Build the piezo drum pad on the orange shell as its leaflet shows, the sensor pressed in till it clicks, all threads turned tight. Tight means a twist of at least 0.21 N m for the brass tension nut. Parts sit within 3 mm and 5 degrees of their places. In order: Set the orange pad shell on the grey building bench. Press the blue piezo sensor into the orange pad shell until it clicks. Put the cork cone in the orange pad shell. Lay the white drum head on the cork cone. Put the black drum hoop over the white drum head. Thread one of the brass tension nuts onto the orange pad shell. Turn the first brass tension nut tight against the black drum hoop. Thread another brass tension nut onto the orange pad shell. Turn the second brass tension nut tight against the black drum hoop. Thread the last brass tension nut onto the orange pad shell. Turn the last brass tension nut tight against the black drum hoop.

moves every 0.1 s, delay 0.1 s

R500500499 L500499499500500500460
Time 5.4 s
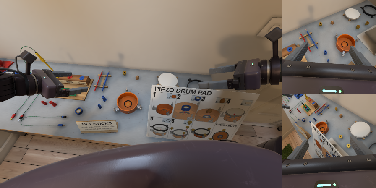C558 R557575315432562539564524573110e622541211 L435592325550564559575502434110e374573219

L505505501499499501460
L513515504498499501460
L517518505498499501500
L515515504498498501500e492468509
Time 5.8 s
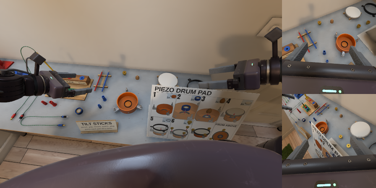C558 R557575315432562539564524573110e622541212 L438596326549565558576501435103e373569221

L512513503498498501460e494475510
L510513503499498501460e500502513
R500499498 L511512503499499501465e504524516
L513515503498499501500
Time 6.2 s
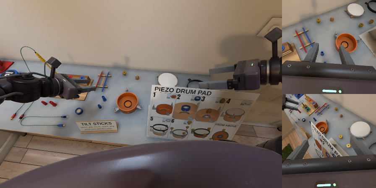C558 R557575315432562539564524573110e622541211 L444603328546568557578501437046e371562226

L520524507497498502500
L529533510495497503500
L533536511495496504500
L533537510495496504500
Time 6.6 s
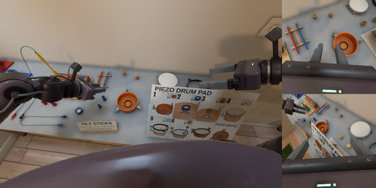C558 R557574315432562539564524573110e622541211 L456617333540574554580500440032e379584242

L529536509496497503500
L523535509497498502500
L516533508498498501500
L511530507
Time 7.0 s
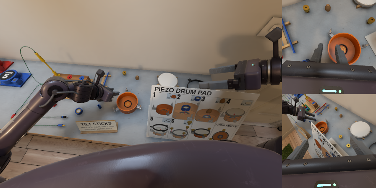C558 R557575315432562539564524573110e622541211 L466633337536578552582500443032e389595250

R499499499 L506526507
L504521505500500500500
L502511502
hold
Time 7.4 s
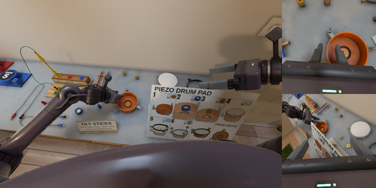C558 R557574315432562539564524573110e622541211 L469642340536578551582500443032e391599250

L499499499
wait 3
L499499499
L499498499
hold
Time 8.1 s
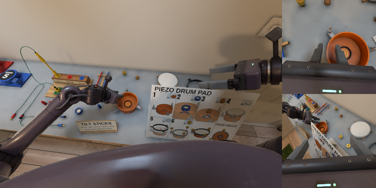C558 R557574315432562539564524573110e622541211 L469642340536578552583500444032e391599250

hold
hold
L499501499
L499503498
L500505498
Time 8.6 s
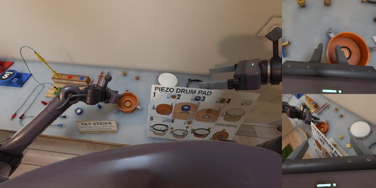C558 R557574315432562539564524573110e622541211 L469642340536578552583500444032e391599250

L500505499500500501500
L499505499
L499505499
L500505499
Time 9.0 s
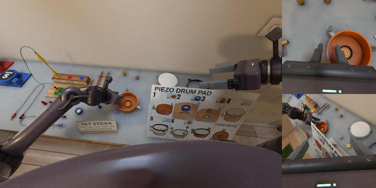C558 R557574315432562539564524573110e622541211 L469644340535578552583501444032e392599249

L500505499
L499505499
L499505499
L500503499
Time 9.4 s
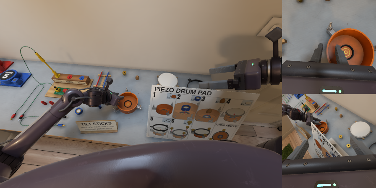C558 R557574315432562539564524573110e622541211 L469647340535578551582500443032e392600248

L500501499
hold
hold
L499499499500500500468
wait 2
L500500499
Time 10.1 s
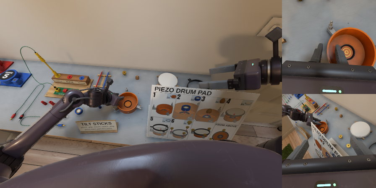C558 R557574315432562539564524573110e622541211 L469648340535578551582500443032e392600248

hold
hold
hold
hold
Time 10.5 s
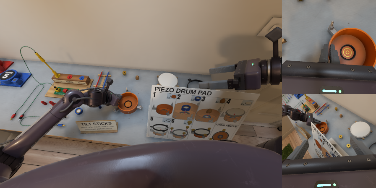C558 R557574315432562539564524573110e622541211 L469648340535578552583501444005e392600248

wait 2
L501487498
L501475498500498499500
L499467500501493498500e502499506
L498468499501488498500
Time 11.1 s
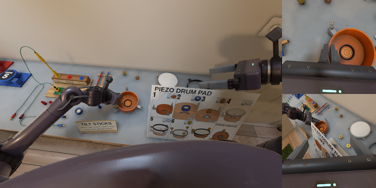C558 R557574315432562539564524573110e622541211 L469642339533578553584501446005e392599249

L497480498500485498500
L496493498500483498500
L496499498500483499500
L497499498499484499500
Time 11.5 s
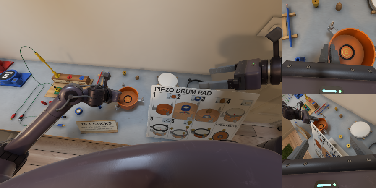C558 R557574315432562539564524573110e622541211 L467636339520578560595501467005e394601251

L496500498499484498500
L496500498500483498500
L496500497500483499500e516514499
L495499497500484499500e519516498
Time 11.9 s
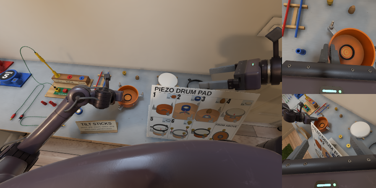C558 R557574315432562539564524573110e622541211 L466637339503578562600501493005e399605252

L496500496500484498500e521516496
L496500497500483498500e521516496
L496503497500485499500e513510499
L497507497501487499500e502501503
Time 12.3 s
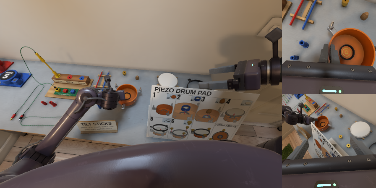C558 R557575315432562539564524573110e622541211 L464638338487578561598501519005e409612251

L498511497501491499500
L498514498500496498500
L499509498
hold
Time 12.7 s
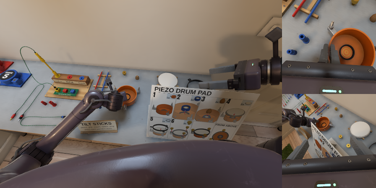C558 R557575315432562539564524573110e622541211 L463644337481578559595501530005e408610254

hold
hold
hold
hold
L500498499502500498500
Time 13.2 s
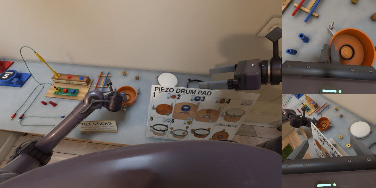C558 R557575315432562539564524573110e621541211 L463644337481578559595501530005e407610254

L500499499502500497500
L499500499501500497500
L499501499500500497500
L499501498501500497500
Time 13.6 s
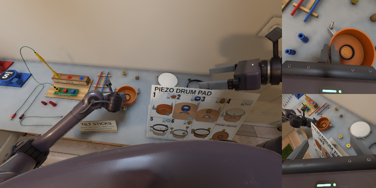C558 R557575315432562539564524573110e622541211 L463645337483578560595498530005e404608255

L499501498501500497500
L499500499501500497500
L499501499501500497500
L499501499501500497500
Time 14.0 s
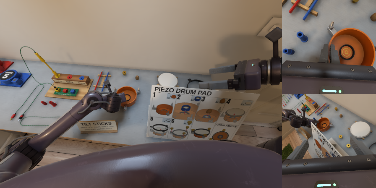C558 R557575315432562539564524573110e622541211 L463646337485579560595496530005e402605255

L499501498
L499502498501500498500
L500503499
L500502499
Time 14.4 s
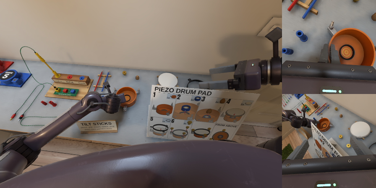C558 R557575315432562539564524573110e622541211 L462648337486579560595494530005e399603256

L499498499
L500498499
L500498499
hold
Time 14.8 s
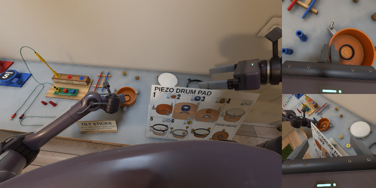C558 R557575315432562539564524573110e622541211 L462648337486579560595494530005e399603256

hold
hold
L500500499500500500519
hold
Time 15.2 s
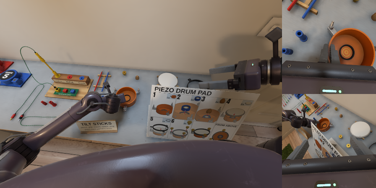C558 R557575315432562539564524573110e622541211 L462648337486579560595494530005e399603257

hold
hold
hold
hold
